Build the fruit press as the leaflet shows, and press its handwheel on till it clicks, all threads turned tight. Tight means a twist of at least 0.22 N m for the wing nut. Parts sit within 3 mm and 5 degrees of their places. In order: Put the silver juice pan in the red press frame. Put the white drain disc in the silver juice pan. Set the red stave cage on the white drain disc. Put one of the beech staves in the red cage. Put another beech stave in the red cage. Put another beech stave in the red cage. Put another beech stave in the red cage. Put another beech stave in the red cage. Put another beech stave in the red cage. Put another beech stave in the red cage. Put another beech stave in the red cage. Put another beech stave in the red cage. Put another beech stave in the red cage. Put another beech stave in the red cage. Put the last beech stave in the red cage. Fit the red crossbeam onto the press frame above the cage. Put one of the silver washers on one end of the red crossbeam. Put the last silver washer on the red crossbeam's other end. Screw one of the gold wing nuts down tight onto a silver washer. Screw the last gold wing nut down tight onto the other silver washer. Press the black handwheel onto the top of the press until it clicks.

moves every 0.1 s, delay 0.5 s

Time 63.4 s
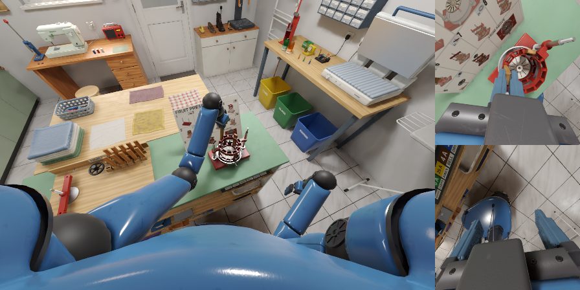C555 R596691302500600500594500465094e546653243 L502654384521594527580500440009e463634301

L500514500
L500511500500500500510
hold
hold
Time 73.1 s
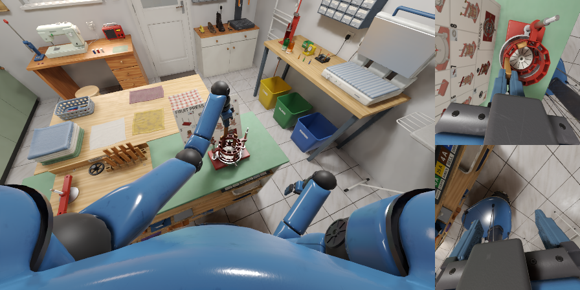C555 R596691302500600500594500465094e546653243 L508655388516599506540499408009e469619314

L499515500
L500512500500500500510
L500507499
hold
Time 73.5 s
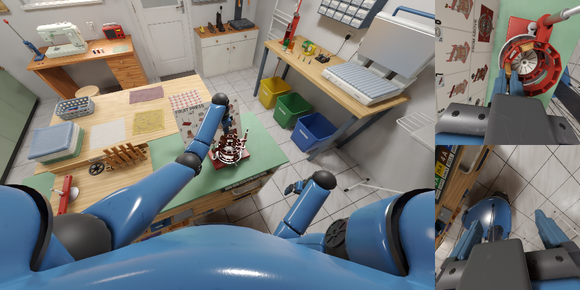C555 R596691302500600500594500465094e546653243 L508668388516599506540499408009e468622312

hold
hold
hold
L500490500
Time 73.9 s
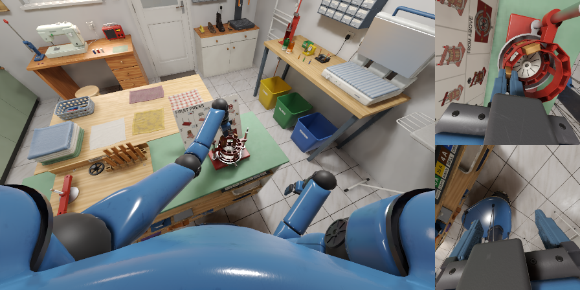C555 R596691302500600500594500465094e546653243 L508674388516599506540499408009e468623311

L499482500
L495480500
L488483499500501499500
L476487498500501498500
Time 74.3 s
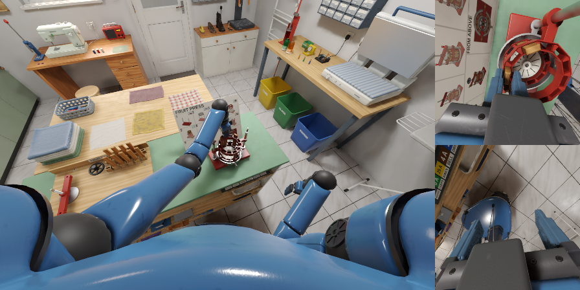C555 R596691302500600500594500465094e546653243 L508674388516599506540499408019e468623311

L465491497500501498503
L452495497499502498500
L444497497498502498500
L439500496
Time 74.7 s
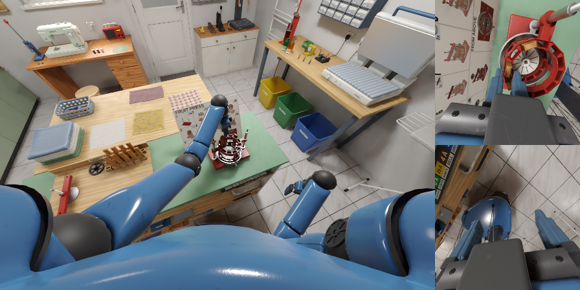C555 R596691302500600500594500465094e546653243 L505666388516598506539499408019e466623312

L439502496498501499504
L439502496498501499500
L439503497499501499506
L438503496
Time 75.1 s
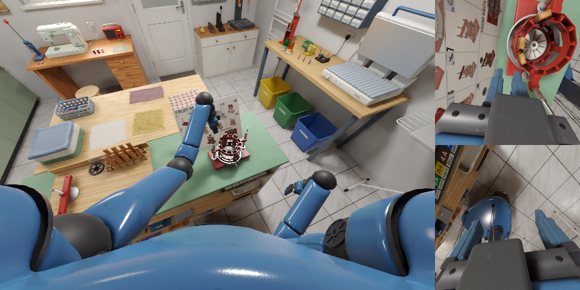C555 R596691302500600500594500465094e546653243 L486663387520598505537497407019e456628310

L438502496
L438502495499499501500
L438503495
L438502495500499501500
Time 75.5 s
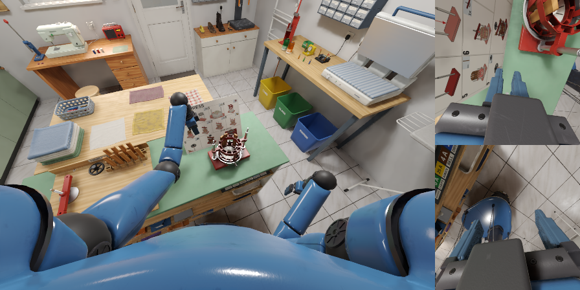C555 R596691302500600500594500465094e546653243 L459664386522598503536494407025e443631308

L439502494501499501503
L439501494501499502500
L438501494
L438501493501499502500
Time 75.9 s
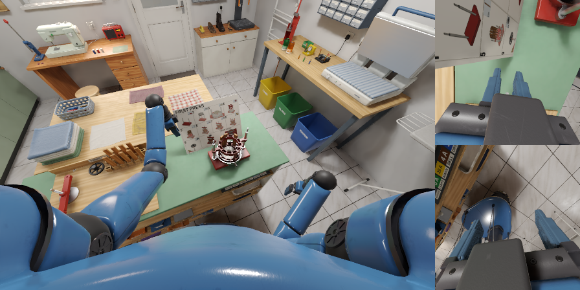C555 R596691302500600500594500465094e546653243 L431665384522598502536494407025e431631307

L438502493502499502500
L438503493502500502500
L439505493501501502500
L445509493501501502500
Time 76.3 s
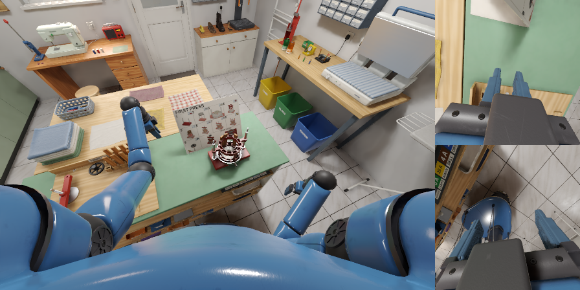C555 R596691302500600500594500465094e546653243 L404666381520598503537495407025e419629307

L454513495501500502500
L470518497501500502500
L485522499
L495521500
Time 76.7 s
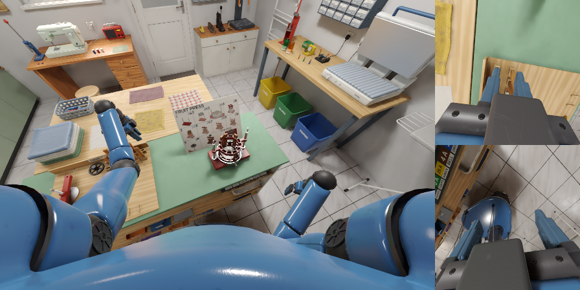C555 R596691302500600500594500465094e546653243 L377668378518598505537498407028e406623307

L499517500
L500510500
hold
hold
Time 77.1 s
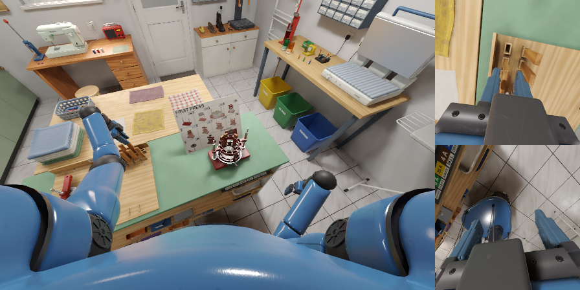C555 R596691302500600500594500465094e546653243 L362676376517598506537500407028e399617308

hold
hold
hold
hold
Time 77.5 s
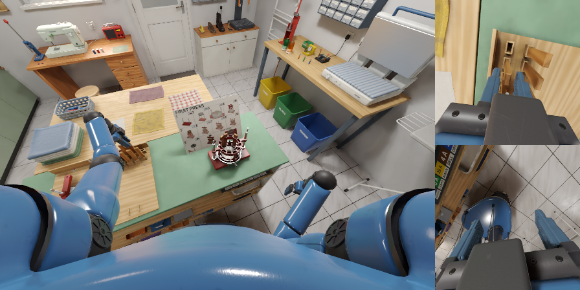C555 R596691302500600500594500465094e546653243 L362680376516598506537500407028e399617308

L501499500
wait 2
L500500500
hold
L500500500500500500472
hold
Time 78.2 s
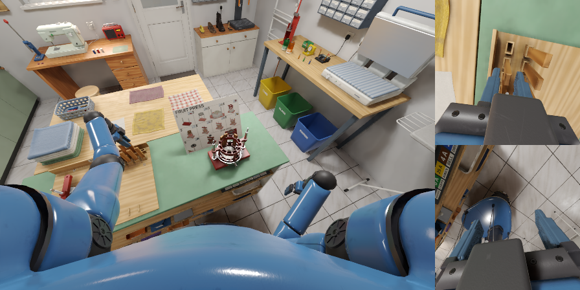C555 R596691302500600500594500465094e546653243 L362680377516598506537500407028e399617308

hold
L500499500
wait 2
L500494500
L500484500
L502475500
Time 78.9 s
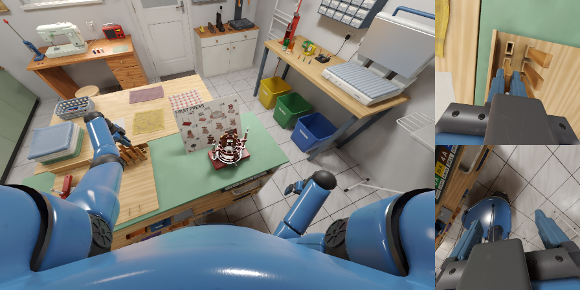C555 R596691302500600500594500465094e546653243 L362680377516598506537500407009e399617308

L504468501
L511466505499501499500
L522469510498502499500
L535473516497502499500
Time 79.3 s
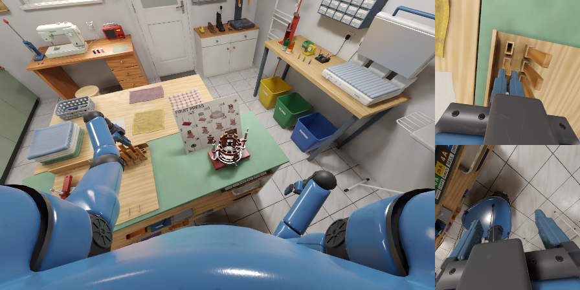C555 R596691302500600500594500465094e546653243 L362678377516598506537500407009e399617308

L547475522
L553477525497501499500
L556480525497501499500
L557481525496499497500
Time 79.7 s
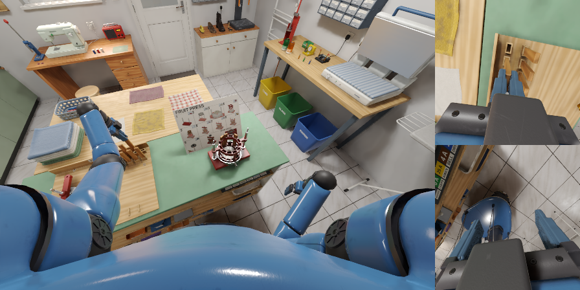C555 R596691302500600500594500465094e546653244 L366665378517598506536499407009e401616310

L557481524494498495500
L557480522492498493500
L559479518489498492500
L561479513488498491500
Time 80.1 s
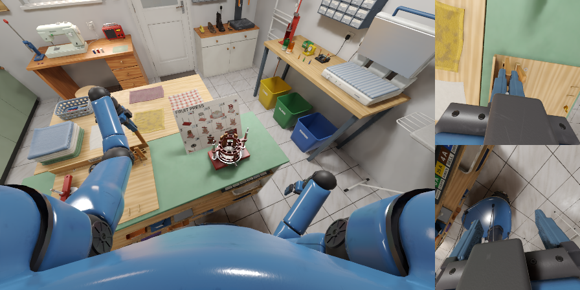C555 R596691302500600500594500465094e546653243 L386654388517598501534495406009e411613317

L563480509492499491500
L563486508499502494500
L563494508506504498500
L563499506511507502500
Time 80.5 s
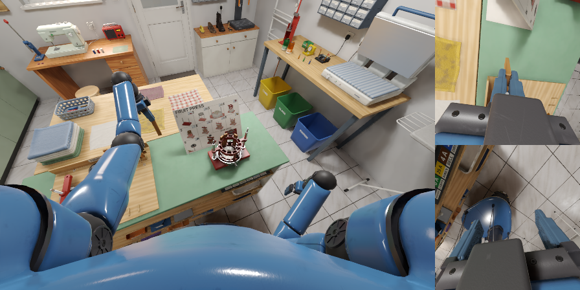C555 R596691302500600500594500465094e546653243 L412646398525596491536482408009e420600329

L563501501513510505500
L562502497513513506500
L562502494511515506500
L562501492509516505500
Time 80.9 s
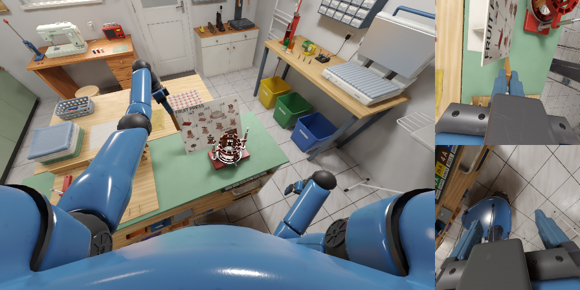C555 R596691302500600500594500465094e546653243 L439639402534593483533472410009e432596333

L562501492507514503500
L563503491506512500500
L563503489506510497500
L558504486504508497500
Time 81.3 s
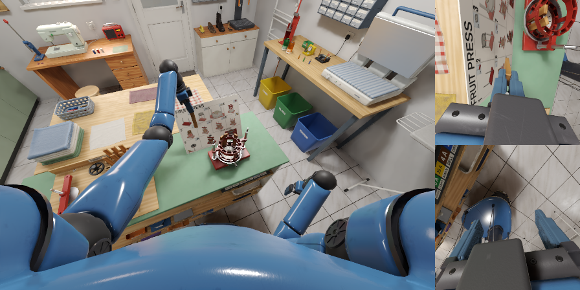C555 R596691302500600500594500465094e546653243 L467640402525597496518492402009e449607328

L551505483502506500500
L538507483499504503500
L523507484496502505500
L511504489496501505500
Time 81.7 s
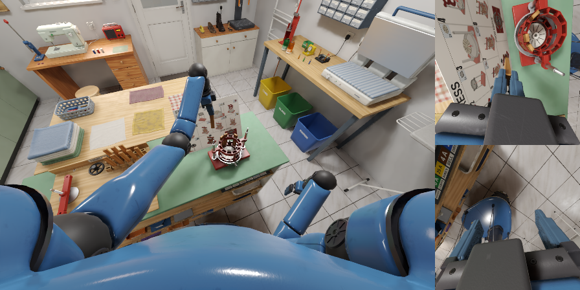C555 R596691302500600500594500465094e546653243 L495641398522598502498502400009e463609323

L504501496498501502500
hold
hold
hold
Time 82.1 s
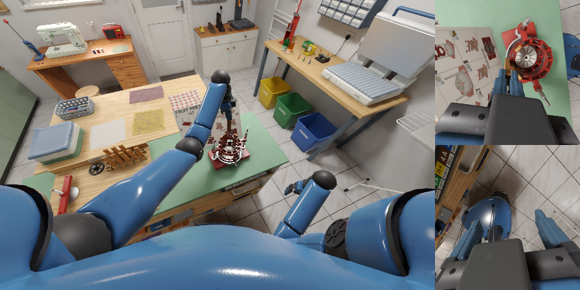C555 R596691302500600500594500465094e546653243 L514644392521598501490504401009e473609320

hold
L499506499
L498513499
L498517499
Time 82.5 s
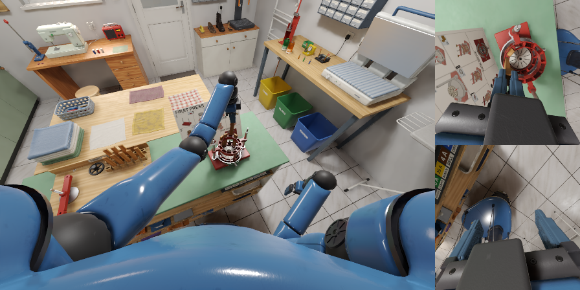C555 R596691302500600500594500465094e546653243 L517644390518598498489500401009e474608320

L499518500
L499526500
L500532499
L500534499
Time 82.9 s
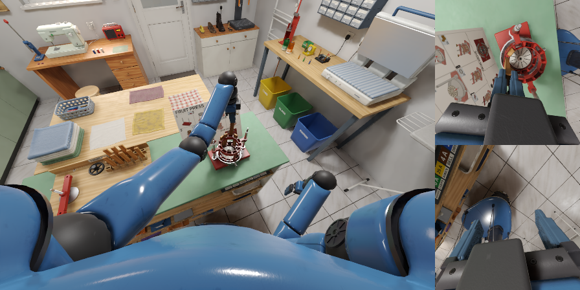C555 R596691302500600500594500465094e546653243 L516646389518598498489500401009e473609320

L500532500
L500526500
L500519500
L499515499
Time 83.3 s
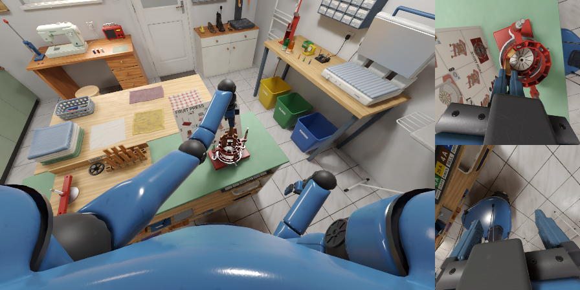C555 R596691302500600500594500465094e546653243 L516656389518598498489500401009e473612318

L499512499500500500510
L499508500
L500503500500500501500
hold
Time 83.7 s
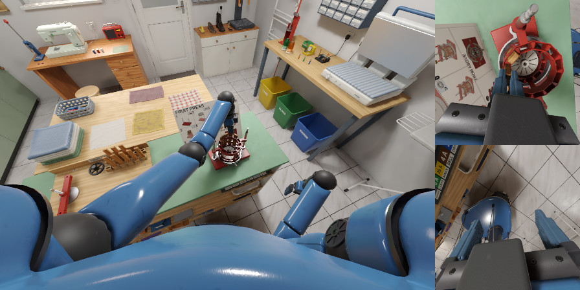C555 R596691302500600500594500465094e546653243 L516669389518598498489500401009e472613318

hold
L499499499
hold
hold
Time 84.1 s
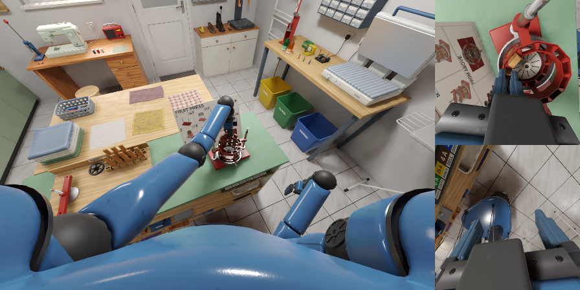C555 R596691302500600500594500465094e546653243 L516674389518598498489500401009e472613318

hold
hold
L501490500
L500481500500499500500
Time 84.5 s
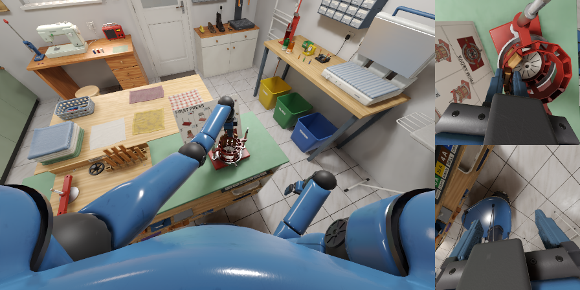C555 R596691302500600500594500465094e546653243 L516674389517599498489500401019e473613317

L495479500500496500500
L488482499501493500500
L477486498502486500500
L465489497502477500500
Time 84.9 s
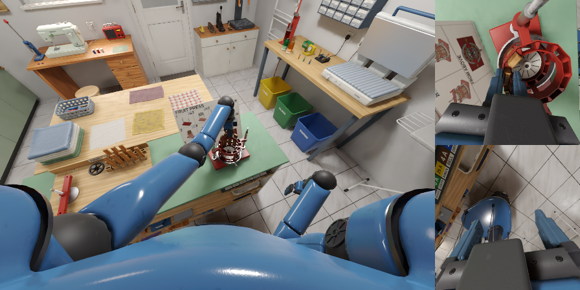C555 R596691302500600500594500465094e546653243 L516674389517599498489500401019e473613317

L452494497502469500500
L443497497503463500503
L438500496503461500500
L436501495503460500504
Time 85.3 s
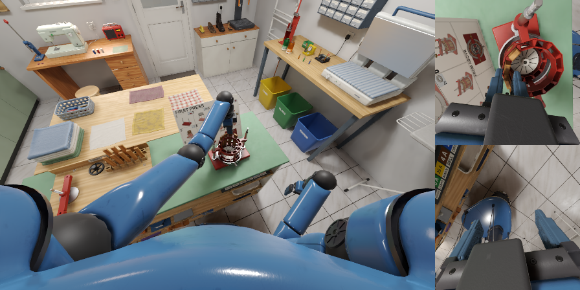C555 R596691302500600500594500465094e545653243 L512665389517599501497502400019e469618315

L436502495503460501500
L436502495503460501500
L436502495503460501500
L436502495503460501500
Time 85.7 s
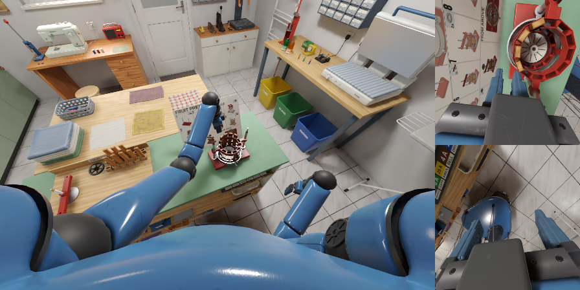C555 R596691302500600500594500465094e546653243 L490662388514598513545506411019e458631306

L435501494504460501500
L435501493504460501503
L436501493503460500500
L435502493503460500505
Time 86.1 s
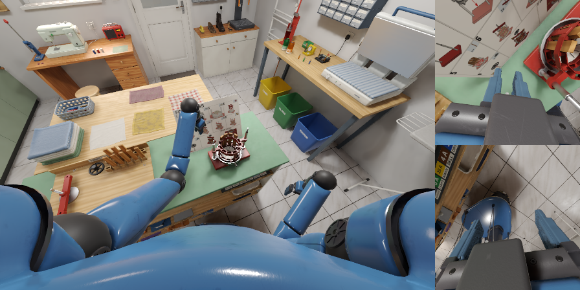C555 R596691302500600500594500465094e546653243 L462663386502597523588509453023e448638299

L435502493503460501500
L436501492503460501500
L437501492503461501500
L437501492503461501500
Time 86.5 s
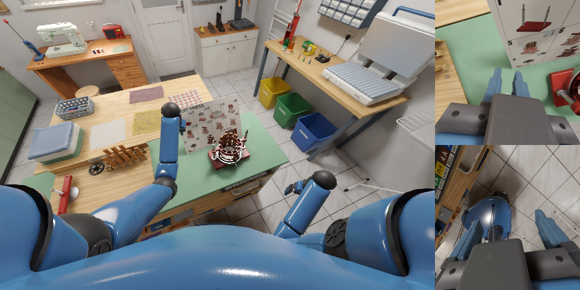C555 R596691302500600500594500465094e546653243 L437664383489596525599511505023e442640296

L437501491504460501500
L438502491504460501500
L438502491503460501500
L439503491503461501500
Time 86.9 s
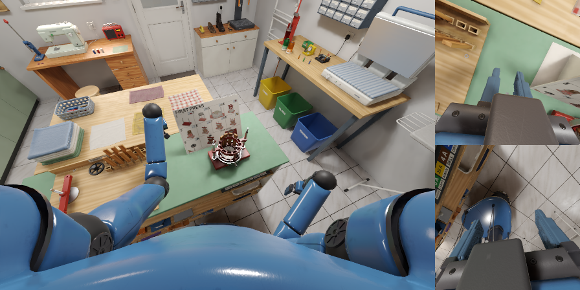C555 R596691302500600500594500465094e546653243 L405665380473595517573509567028e432639297

L443507492503463501500
L451513493503467501500
L467519495502478501500
L483523497502488500500
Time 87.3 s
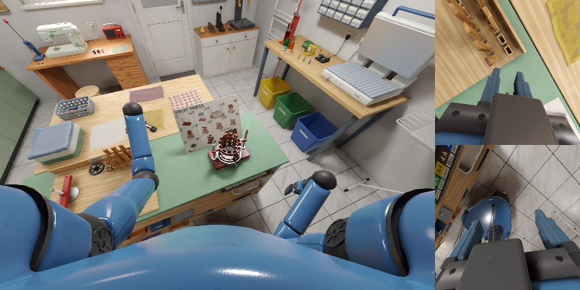C555 R596691302500600500594500465094e546653243 L377666376466594503521505598028e421632303

L495522499501495500500
L500518500
L501510501
L501503500
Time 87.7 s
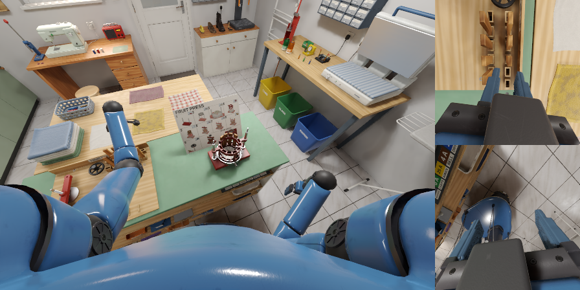C555 R596691302500600500594500465094e546653243 L354670372468594488469501595028e409622309

hold
hold
L500500500500500500472
hold
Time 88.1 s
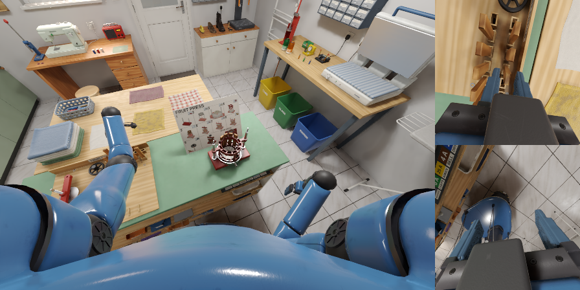C555 R596691302500600500594500465094e546653243 L351679372468594487462500593028e408621310

hold
hold
hold
hold
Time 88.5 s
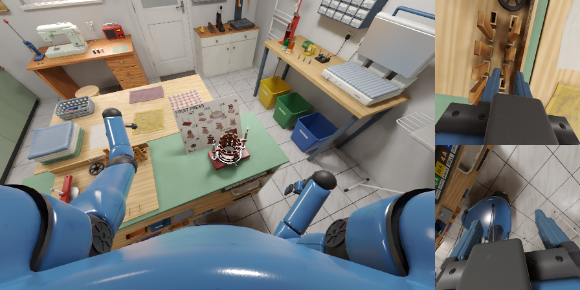C555 R596691302500600500594500465094e546653243 L351679372468594487463500593028e408621310

hold
hold
L500498500
L500489500
L501479500
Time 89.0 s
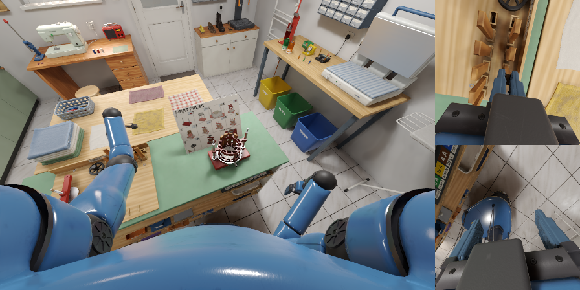C555 R596691302500600500594500465094e546653243 L351679372468594487463500593009e408621309

L503472500500501500500
L506470501500502500500
L516475503499505500500
L528481505499508500500
L543488509498511500500
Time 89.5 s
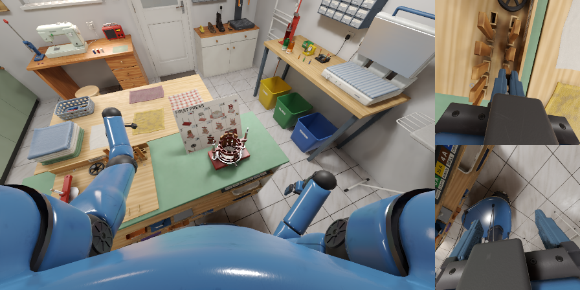C555 R596691302500600500594500465094e546653243 L351676372468594487463500593009e408621309

L554494513497514500500
L560498515497516500500
L562500514497517499500
L562500513497518499500
